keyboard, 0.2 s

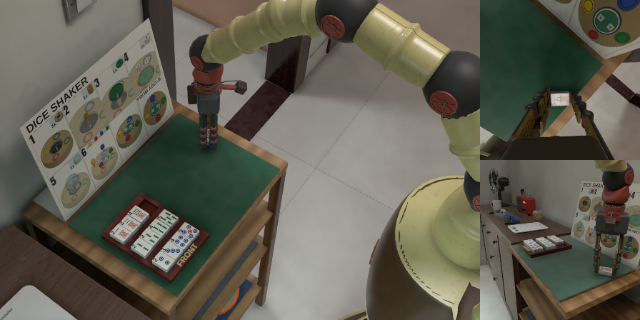R -27 1356 1122, 0 100 0, -11 0 99, 43. Camera 1396, 3 79 61, 100 -4 0

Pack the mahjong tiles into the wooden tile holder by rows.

> x8
